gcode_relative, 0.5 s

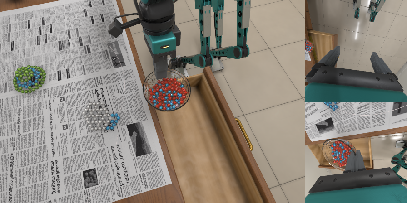R 493 -448 822, 28 -1 -96, -96 1 -28, 4. L 403 -79 1053, 0 0 -100, 0 100 0, 94. Camera 754 -543 1253, -40 11 -91, 28 96 0

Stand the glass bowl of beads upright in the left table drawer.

T1 G91 G1 X17.4 Y28.4 Z-3.4 A0.0 B0.0 C0.0 S0.3
T2 G91 G1 X0.2 Y0.6 Z0.0
